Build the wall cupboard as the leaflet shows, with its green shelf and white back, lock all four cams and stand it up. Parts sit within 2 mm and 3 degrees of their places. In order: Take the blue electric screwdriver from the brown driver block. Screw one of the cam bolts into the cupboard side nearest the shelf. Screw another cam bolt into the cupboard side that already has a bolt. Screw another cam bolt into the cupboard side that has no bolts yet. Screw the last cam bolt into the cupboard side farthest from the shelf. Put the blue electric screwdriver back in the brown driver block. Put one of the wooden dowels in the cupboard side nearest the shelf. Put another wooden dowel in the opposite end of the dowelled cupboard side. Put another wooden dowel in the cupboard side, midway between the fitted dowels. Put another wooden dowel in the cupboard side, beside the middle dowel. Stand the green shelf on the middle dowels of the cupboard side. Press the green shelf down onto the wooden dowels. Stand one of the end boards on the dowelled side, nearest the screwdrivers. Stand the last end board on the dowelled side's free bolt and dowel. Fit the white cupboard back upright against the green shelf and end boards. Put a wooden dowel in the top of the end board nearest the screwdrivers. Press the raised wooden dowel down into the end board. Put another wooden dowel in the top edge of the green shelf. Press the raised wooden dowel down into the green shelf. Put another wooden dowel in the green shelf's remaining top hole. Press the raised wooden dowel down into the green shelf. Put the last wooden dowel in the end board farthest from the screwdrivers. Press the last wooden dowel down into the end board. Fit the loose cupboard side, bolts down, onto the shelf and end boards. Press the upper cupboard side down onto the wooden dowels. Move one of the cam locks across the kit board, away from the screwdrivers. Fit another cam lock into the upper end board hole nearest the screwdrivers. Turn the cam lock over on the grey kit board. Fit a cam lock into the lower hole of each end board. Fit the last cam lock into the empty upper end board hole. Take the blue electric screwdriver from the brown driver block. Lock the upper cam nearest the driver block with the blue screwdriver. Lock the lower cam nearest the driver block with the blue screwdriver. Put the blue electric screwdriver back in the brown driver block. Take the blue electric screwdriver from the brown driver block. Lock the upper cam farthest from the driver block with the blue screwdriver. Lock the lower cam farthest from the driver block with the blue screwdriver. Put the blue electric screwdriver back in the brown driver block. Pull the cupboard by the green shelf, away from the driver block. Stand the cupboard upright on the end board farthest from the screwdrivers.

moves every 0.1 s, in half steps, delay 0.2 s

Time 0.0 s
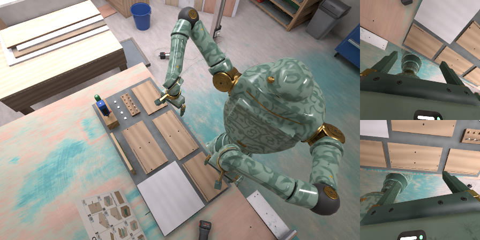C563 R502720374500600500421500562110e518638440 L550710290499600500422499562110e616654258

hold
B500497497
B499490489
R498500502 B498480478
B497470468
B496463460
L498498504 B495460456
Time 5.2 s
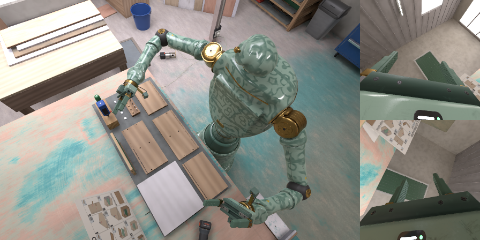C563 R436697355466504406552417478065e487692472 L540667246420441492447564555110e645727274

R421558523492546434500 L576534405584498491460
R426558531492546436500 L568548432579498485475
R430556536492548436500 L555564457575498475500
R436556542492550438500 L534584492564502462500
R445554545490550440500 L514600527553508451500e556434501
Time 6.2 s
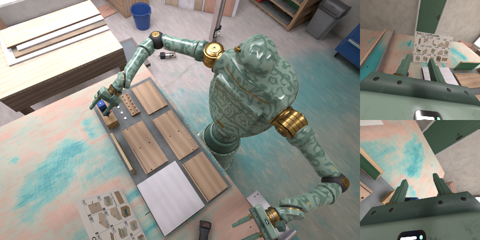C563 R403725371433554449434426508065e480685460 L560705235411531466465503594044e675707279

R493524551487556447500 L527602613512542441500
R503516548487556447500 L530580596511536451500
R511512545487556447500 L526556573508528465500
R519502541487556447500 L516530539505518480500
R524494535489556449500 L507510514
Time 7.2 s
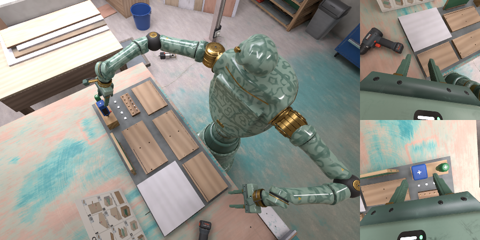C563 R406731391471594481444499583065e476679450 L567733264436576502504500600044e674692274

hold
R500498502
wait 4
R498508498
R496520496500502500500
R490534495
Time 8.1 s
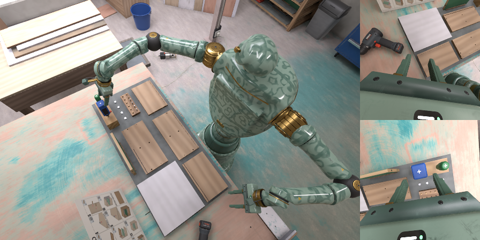C563 R406730391472594481444500583065e476679450 L567733264436576502504500600044e674692274

R486544493500502500500
R483550491500502500500
R485552491500502500500
R486548493
R488540495e497512476
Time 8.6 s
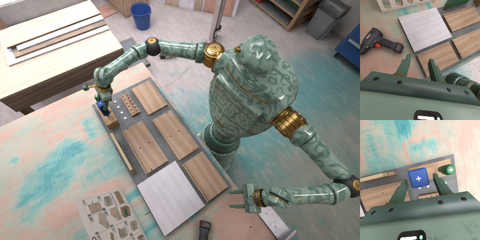C563 R403741389472594482445500584065e475683445 L567733264436576502504500600044e674692274

R490536493
R490532495
R494526494
R496516496
R498506498
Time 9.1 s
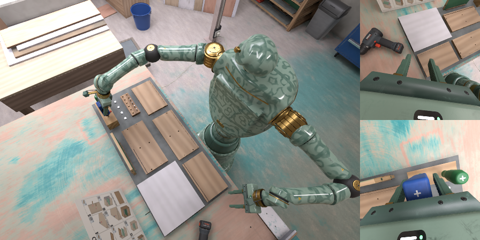C563 R400752388472594482446500584065e474687438 L567733264436576502504500600044e674692274

hold
hold
R500500502500502500460
R500500502500502500460
R500498500500500500460
R500498502500500500490
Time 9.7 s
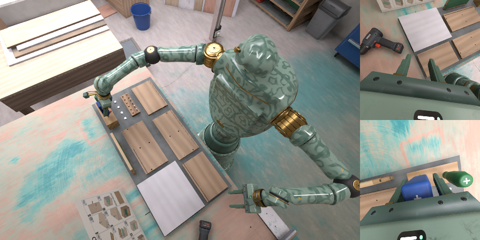C563 R399753387472594482446500584063e474689436 L567733264436576502504500600044e674692274

R500498502500500500490
R500498502500500500490
hold
hold
hold
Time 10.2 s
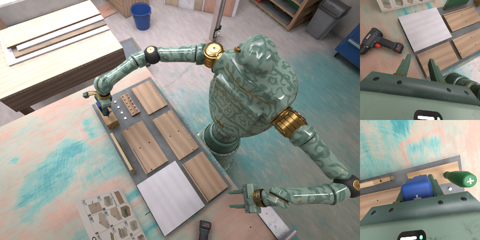C563 R399753387472594481446501584042e474689436 L567733264436576502504500600044e674692274

hold
R500498504
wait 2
R500488504502500502500
R500476504
R500458502
R502444500
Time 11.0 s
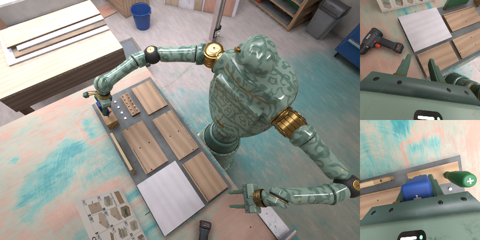C563 R399753387472594481446501584042e474688437 L567733264436576502504500600044e674692274

R502436500
R502438500
R500438500
R504440502
R527448510
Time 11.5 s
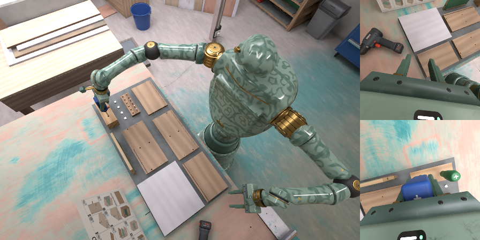C563 R399740388471594482446500584042e474683439 L567733264436576502504500600044e674692274

R553462521
R576488531e522488591
R593512538500498498500e530494598
R601526540
R601526540
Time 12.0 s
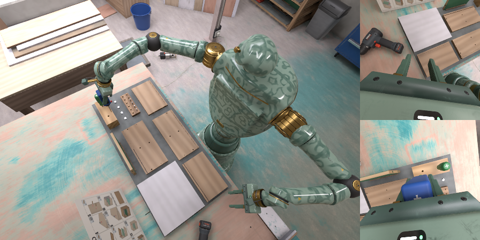C563 R408729391470594482446499584042e477678452 L567733264436576502504500600044e674692274

R601526540500498498500
R597526538
R576520531
R553514521500498498500
R527506510
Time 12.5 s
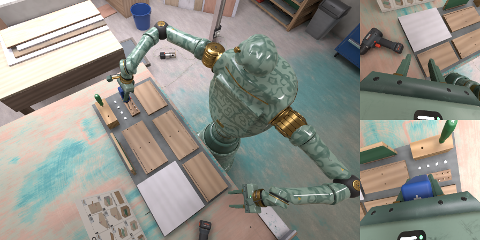C563 R433736401470594481445499584042e487680474 L567733264436576502504500600044e674692274

R510502503
hold
hold
hold
hold
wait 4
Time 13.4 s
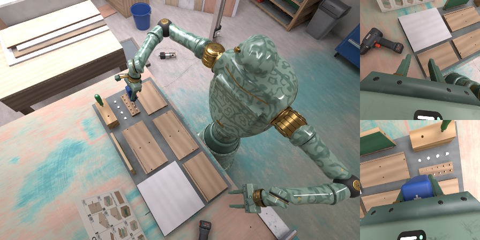C563 R440738404471594481445500583042e490681478 L567733264436576502504500600044e674692274

R502498500
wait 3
R500500500
R500506500
R500512502
R500514502
R500512502
R502508500
R502506500
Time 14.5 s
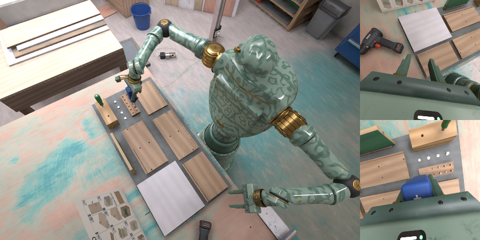C563 R440741404471594481445500583042e490681478 L567733264436576502504500600044e674692274

R502506500
R502504500
R500506502
R500506502
R500506502500502500500
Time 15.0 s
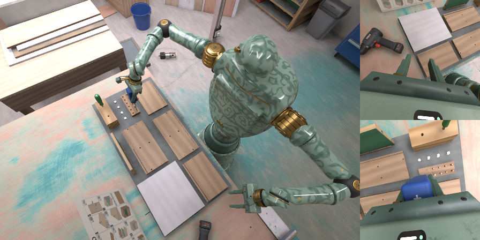C563 R440742404471594481445500583042e490682478 L567733264436576502504500600044e674692274

hold
hold
hold
hold
hold
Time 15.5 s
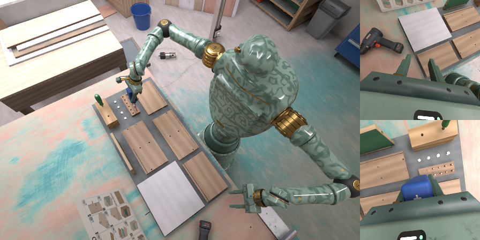C563 R440742404471594481445500583042e490682478 L567733264436576502504500600044e674692274

hold
R500506502500500500500
R500502500
R500490502
R500472500
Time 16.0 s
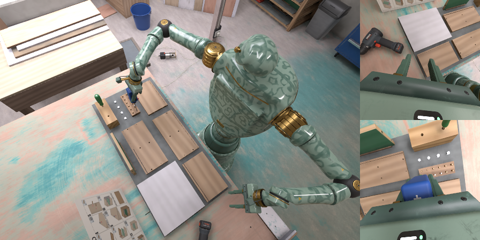C563 R441742404471594481445500583042e490682478 L567733264436576502504500600044e674692274

R500450500
R501442490
R502454464
R502478432
R502510408e456490429
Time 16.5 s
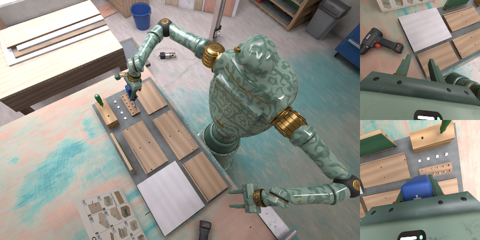C563 R440735404471594481445500583042e490680478 L567733264436576502504500600044e674692274

R506528401e457494422
R505528422e468500436
R505518452e481504459
R503506480e493502482
hold
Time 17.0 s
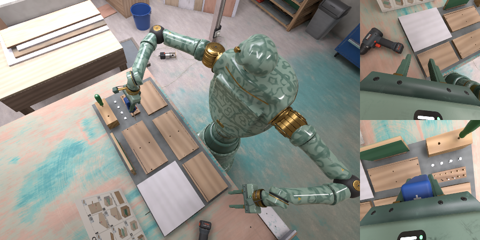C563 R441737383471594481445500583042e480679462 L567733264436577502504500600044e674692274

R502498500
hold
hold
hold
hold
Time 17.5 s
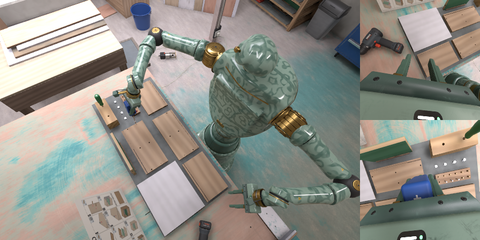C563 R441738380471594481445500583042e479679459 L567733264436576502504500600044e674692274

R502500502
R502504502
R502510502
R502514500
R502512500
R502508500
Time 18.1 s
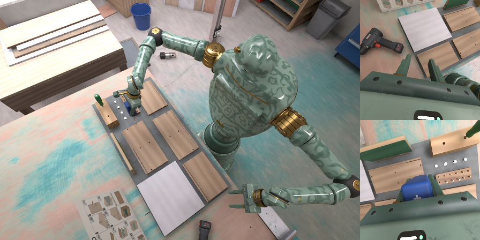C563 R441740380471594481445500583042e479680459 L567733264436576502504500600044e674692274

R502506502
R500506502
R500504502
hold
hold
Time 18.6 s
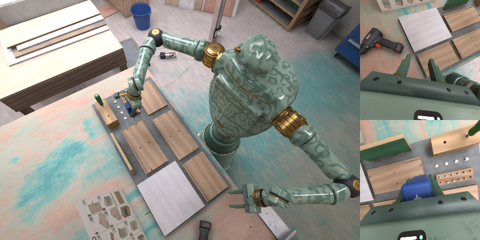C563 R441742380471594481445500583042e479681459 L567733264436576502504500600044e674692274

R500508500
R500512502
R502516502
R500518502
R500520502
